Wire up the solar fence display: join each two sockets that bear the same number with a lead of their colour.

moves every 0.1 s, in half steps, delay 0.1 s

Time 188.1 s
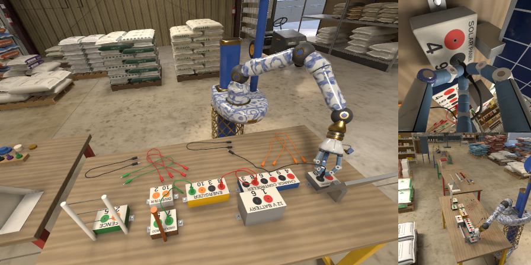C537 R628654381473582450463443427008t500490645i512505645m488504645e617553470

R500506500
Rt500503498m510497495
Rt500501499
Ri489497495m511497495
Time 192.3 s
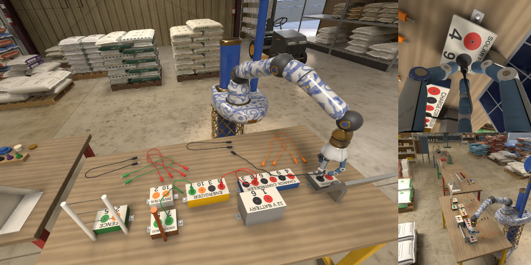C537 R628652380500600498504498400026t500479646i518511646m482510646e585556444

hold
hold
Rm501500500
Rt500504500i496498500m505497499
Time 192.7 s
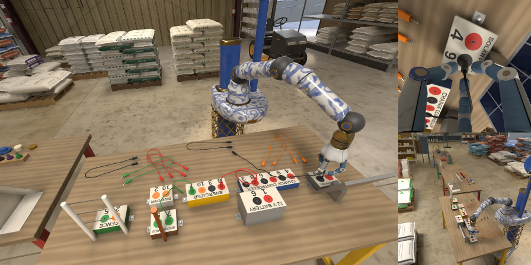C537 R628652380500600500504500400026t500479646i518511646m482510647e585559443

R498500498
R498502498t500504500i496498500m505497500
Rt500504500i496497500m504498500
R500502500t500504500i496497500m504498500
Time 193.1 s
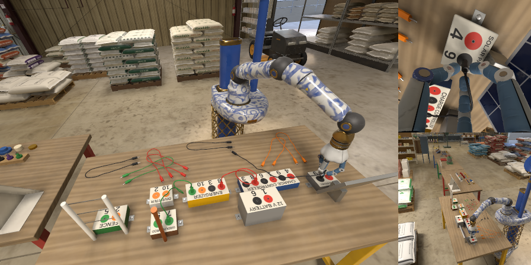C537 R628652380500600500504500400016t500484646i514509646m486507647e585559442

R500502500t500504500i496497500m505498500
R500510500t500504500i496498500m504498500
R500516500t500504500i496498500m505497500
R500520500t500504500i498499500m501500500
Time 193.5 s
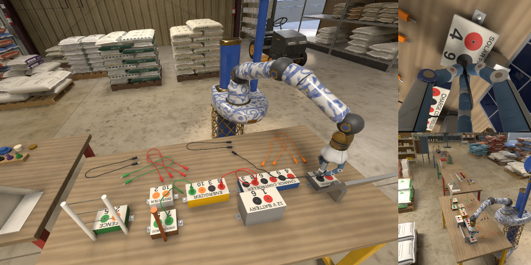C537 R628653380500600500504500400006t500489646i510505647m491505647e585560442

R500524502t500503499i495498498m504498498
R500530502t500506497i491496495m508496495
R502532500
Ri492496496
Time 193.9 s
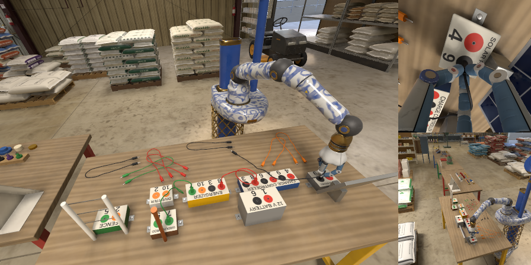C537 R627655380500600499504499400004t500490646i509504646m491504646e585561442

Rm508496497
R502508502
R500492502
R502490500
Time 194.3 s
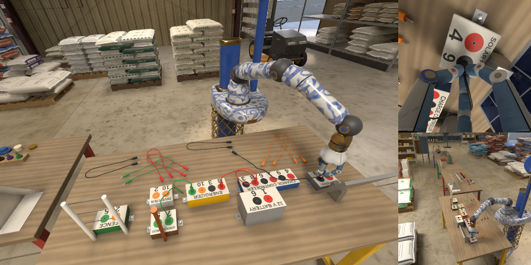C537 R628655380500600500504500400004t500490646i509505646m491504646e585561442

Rm508496496
Rt500506497i491496496m509496495
Rt500507497i491495495m510495495
R500500500t500507496i490494494m512494494
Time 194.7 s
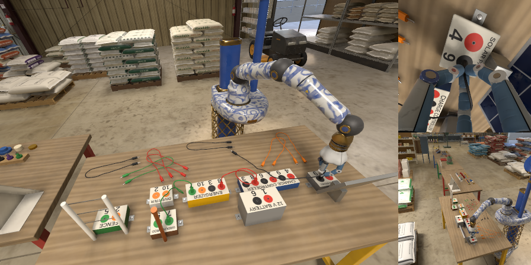C537 R628654380500600500504500400003t500491646i508504646m492504647e585561442

Rt500508496i489494493m513494493
Rt500509495i487493492m514493492
Rt500510495i486493492m514493491
Ri486492491m515492490
R500498502t500506496i490495493m511495493
R500494502t500497499i500501498m500501498
Rt500489500i509506500m490507500
Rt500487501i511507501m489508500
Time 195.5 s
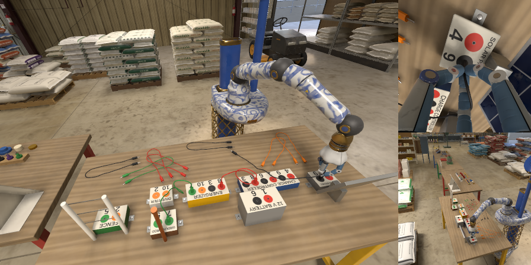C537 R628654380500600500504500400003t500490646i508504646m492504646e585560442

Ri511506501m488508501
Rt500496501i505503501m491506501
hold
hold
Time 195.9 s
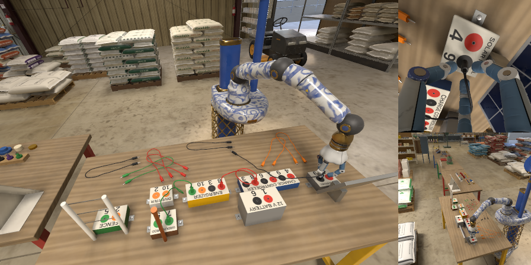C537 R628654380500600500504500400029t500478647i519511646m480512646e585560442

hold
Rm500500499
R500492500m501499500
R500484500m502499500
R500468500
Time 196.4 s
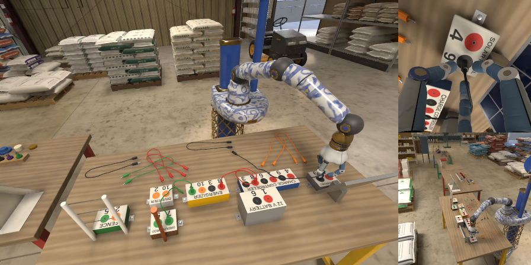C537 R628653380500600500504500400031t500478647i519511647m478513646e585560442

R498454500m502499500
R491450506500498502500m502499500
R478454514m502499500
R456470528505496503500
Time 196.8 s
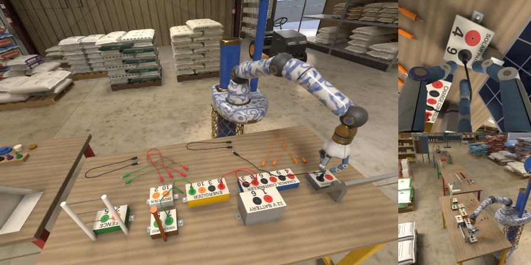C537 R627645380500600500505500400029t500478647i519511647m480512647e584555444

R436488541507494505500
R420506552510490509500
R408516558512488512500
R403518561518484513500
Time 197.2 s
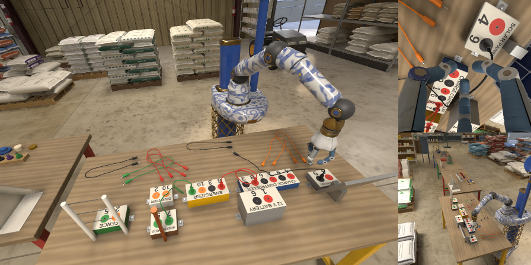C537 R614642388496600504509504401029t500478647i519511647m481511646e577544448

R403520563523478516500
R403522563528476520500
R405522561530474519500
R405522561532474519500
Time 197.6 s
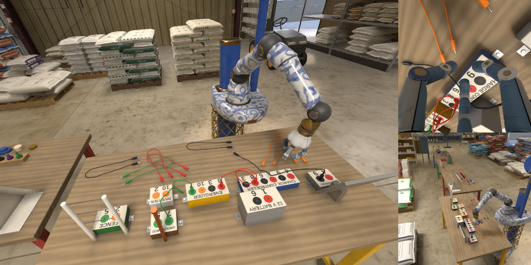C537 R593646402483597517522520405028t500478647i519511647m481511646e570539450

R403520561534474519500e476512488
R403522561538474518500
R405524559541472517500
R406524558548472518500
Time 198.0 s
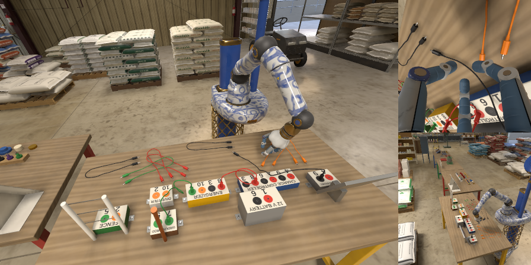C537 R572650415466588534535545418028t500478647i519511647m481511646e565540448

R408524558552472518500
R423530548545476513500
R439536537536482510500
R463538522524488508500
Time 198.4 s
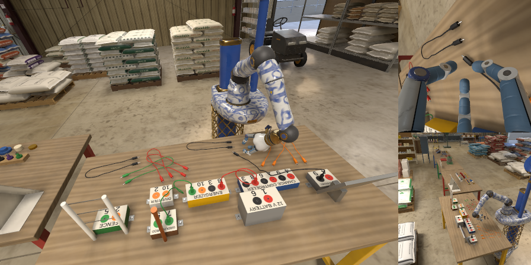C537 R552655428449569552542573446028t500478647i519511647m481511646e562549442

R484538511513494504500
R497532505
R500522500
R500510500
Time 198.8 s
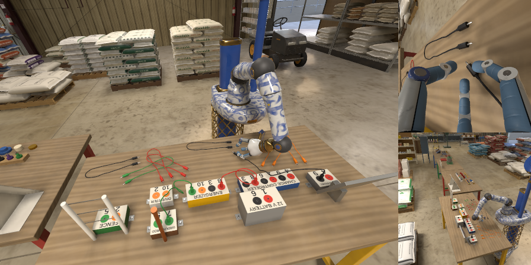C537 R547663431444560557542580457028t500478647i519511647m481511646e563558438

hold
hold
R492510499500502500500
R484520499500506500500
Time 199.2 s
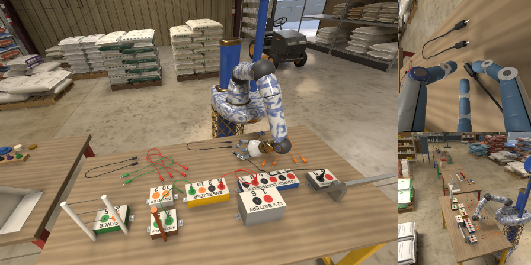C537 R547664431444560557542580457028t500478647i519511647m481511646e563559438

R486524498
R490522502
R494520503
R496516503
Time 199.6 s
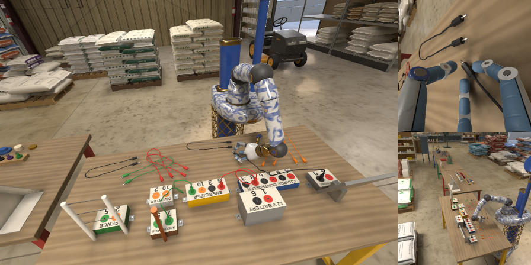C537 R544669431445560558541580456028t500478647i519511647m481511646e562563436

R498510502
R498506502m499503501
Ri501505501m499505501
Rm499506502
Rt500504499i498504501m501504501
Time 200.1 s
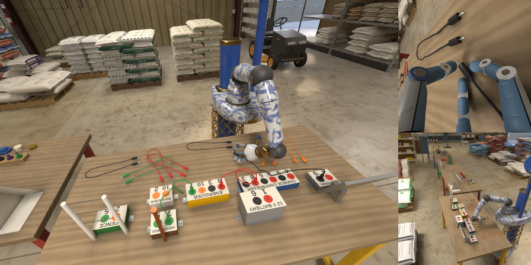C537 R544670431445560558541580456025t500478647i518507645m482507645e562564436

Rt500509499i493500501m506500501
Rt500503499i499503500m501503500
R498504500t500504498i494500498m506500498
Rt500507497i491498496m510498496
Rt500508497i489497496m511497496
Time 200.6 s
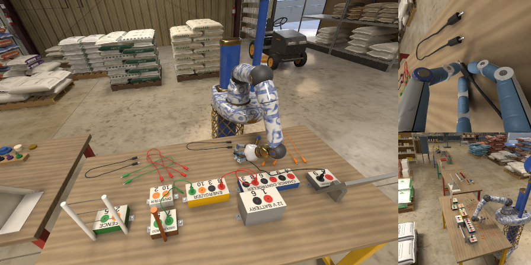C537 R544671431445560558541580456016t500483646i515506645m485506645e562564436

hold
hold
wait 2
R500502502
Rt500501500
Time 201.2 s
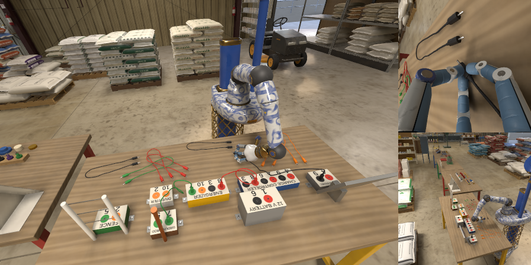C537 R544671431445560558541580456008t500490643i512504644m487504644e562564436

R500502500
hold
hold
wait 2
R498494500
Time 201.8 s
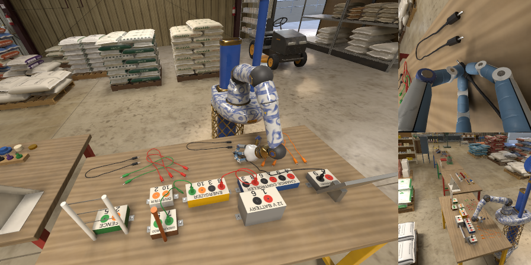C537 R544671431445560558541580456008t500490643i512504644m487504644e562565435

R498484500m509500497
R500476502
R500470502m509499496
R500466500m509498496
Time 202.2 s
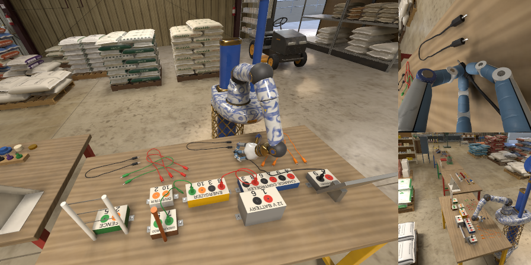C537 R544667431445560558541580456008t500491643i512504644m487505645e561562436

R500466498
R500478500
Ri491500497
hold
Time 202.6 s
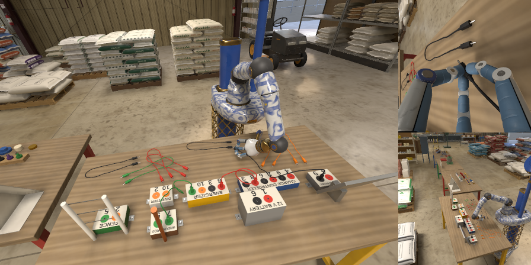C537 R544662431445561558541580456008t500491643i512504644m488505645e561557438

R500500500500502502500i491500496
Ri492498496
R500500500500500500500
R500498500
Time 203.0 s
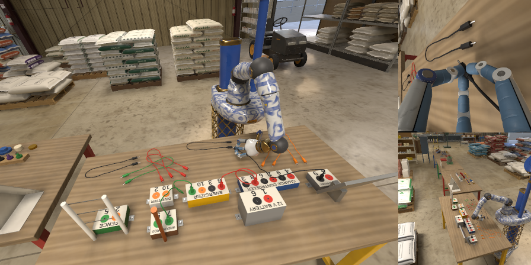C537 R544662431445560559540580456008t500491643i512504645m488505645e561557438

R500492498500500498500e490494502
R503482495497500494500
R512472486493498485500
R522464474487496472500
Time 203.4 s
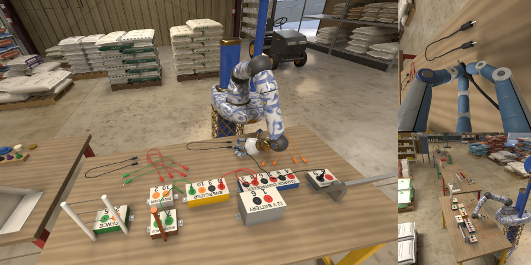C537 R545659430447563557543578455008t500491643i513504645m488505645e560555439

R533462458478492455500m508497496
R544464446472490442500i491499496
R550466439467488437500
R551468432463486435500m509498496
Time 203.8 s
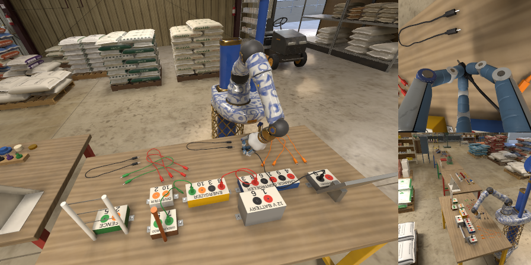C537 R553653420471586542569550448008t500491643i512504644m487504645e552542446

R553468432458484434500
R557468431456484434500
R557468429455484439500
R559470427455484441500e409514524
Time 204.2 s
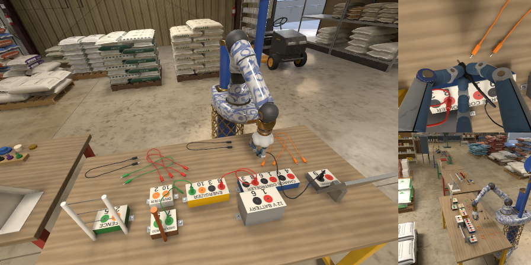C537 R567646405511599513587497451008t500491643i512504644m487504645e537534455

R560470425456486445500
R558472425459490452500
R552484434467492463500
R542498446475494472500i492499497
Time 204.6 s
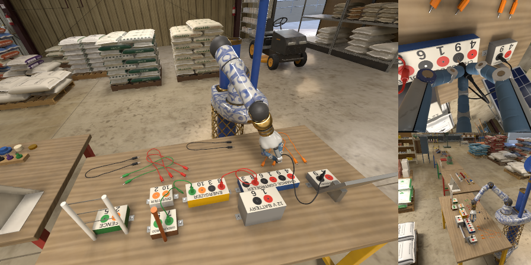C537 R580640389545588488582453467008t500491643i512504644m487504645e521539457

R527520465485498482500
R513536484492500491500
R505542495495500497500m509499496
R502542500
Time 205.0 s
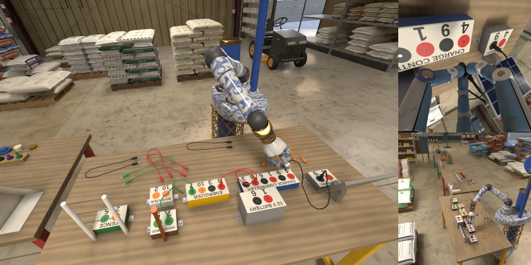C537 R585645382554582481577442473008t500491643i512504645m487504645e516548454

R500532502
R500520500
R500510500
hold
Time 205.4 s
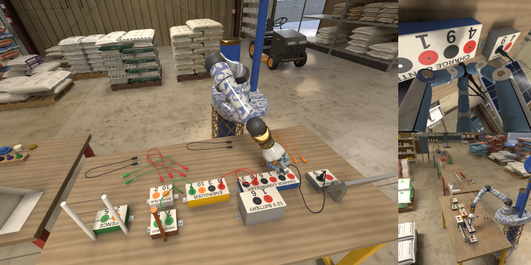C537 R585651382555581480577442474008t500491643i513504645m488505645e515553452

hold
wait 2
R498506502500500498500
R497512505
R495516507499500496500
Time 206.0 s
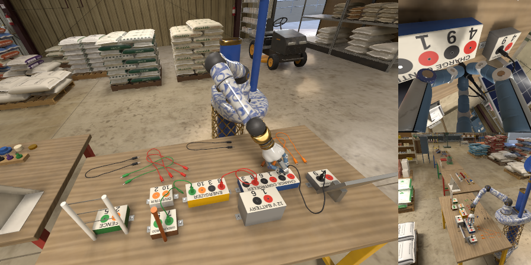C537 R585651382555581480577442474008t500491643i513504645m488505645e515553451

R495516507
R496512503
R498510500
R500510500
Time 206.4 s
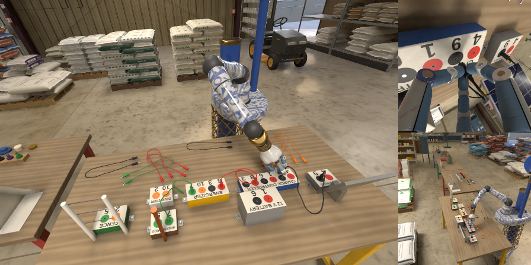C537 R584655383556580480576440474008t500491643i513504645m488505645e512556451

R500510500
hold
hold
hold
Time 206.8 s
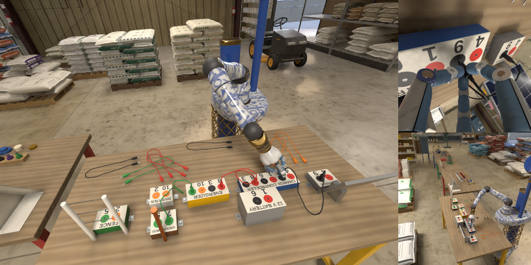C537 R584656383556580480576440474008t500491643i513504645m488505645e512557451

R500504500
R500508500
Ri491499496
hold
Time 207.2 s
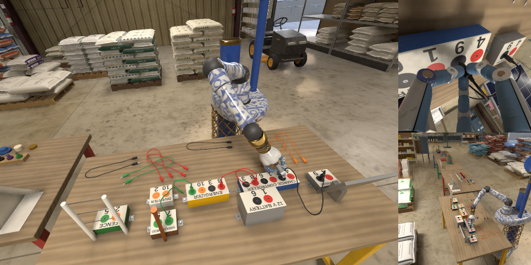C537 R584657383556580480576440474008t500491643i513504645m488505645e512558451

hold
Ri496500498m504499498
R500500500i500500501m501500500
Rt500499500i501500500m499500500
R502500502500500502500t500498500i501501500m499501500
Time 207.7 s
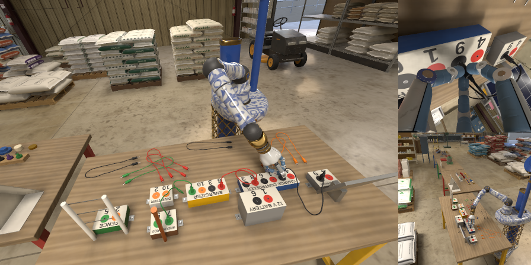C537 R584657383556580480576440474009t500491643i513505645m487505645e512558451

R504496501504500513500t500497500i501501499m498501499
R506490499511500529500t500496501i502502500m498502500
R508488499515500538500t500497500
R508486499518500544500t500497500
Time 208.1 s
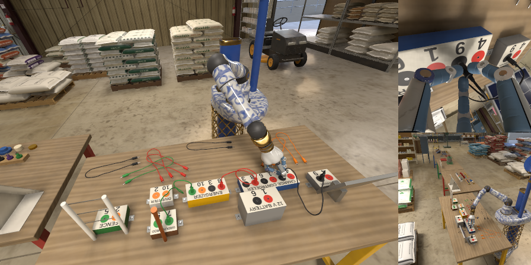C537 R585657384548586483581449472013t500488643i515506645m485506645e520552449

R508484497518500548500t500498500i501501500
R510484496516500548500t500498501
R508486497516502544500t500497502i501502501m499502501
R506488497513502538500t500496502i502502501m498502501
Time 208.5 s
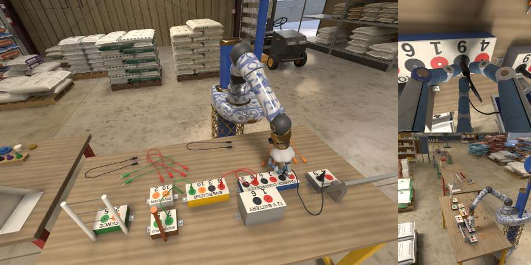C537 R585654383518598494593481468017t500485644i516507645m484507645e545544446

R504494499508500523500t500496502i502502501m498502501
Rt500497501i501502501
R498500500500500502500t500498501m499501501
hold
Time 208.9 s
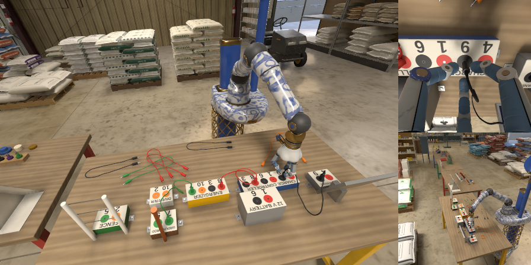C537 R586652383501600500594499467024t500481646i518509646m482509646e555545444

Rt500502500i498499500m502500500
R502498498t500505500i495498500m505498500
R503496495i495498500
Rt500504500i495497500m504497500
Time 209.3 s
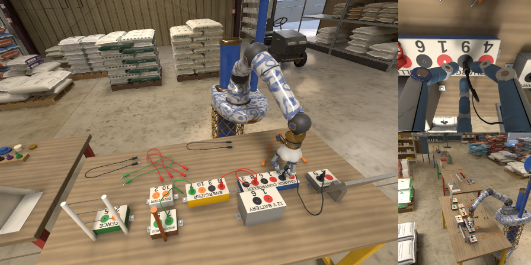C537 R586652383501600500594500467021t500482646i516509647m484509647e556545444

R502500500t500505500i495497500m505497500
Ri495497500m505497500
R500502500t500505500i495497500m505497500
R500508500t500505500i495497500m505497500
